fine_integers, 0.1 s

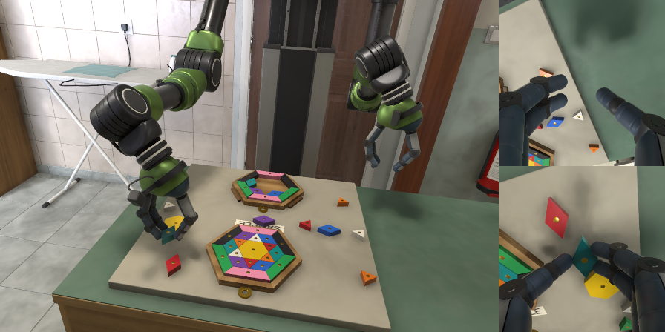R 670 -201 898, 0 3 -100, -16 -99 -3, 20, tips 0 -19 145, 12 18 146, -12 18 147. L 423 233 980, 0 0 -100, 44 90 0, 31, tips 0 24 146, 12 -24 147, -12 -23 147. Base. Camera 1164 6 1307, -89 -11 -45, -15 99 5
66992,-20127,89770,-31032,2493,10,1962,0,-1871,14503,1152,1785,14625,-1151,1818,14664,42277,23269,97955,-7056,-30599,20,3052,0,2419,14556,1151,-2387,14692,-1151,-2299,14665,0,0,0

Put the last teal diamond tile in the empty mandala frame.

60196,-15104,90307,-30636,1924,36,488,0,-1274,14334,1151,1319,14472,-1151,1380,14505,42245,23274,97972,-7058,-30607,30,3049,0,2417,14552,1152,-2391,14688,-1152,-2251,14661,3,11,1
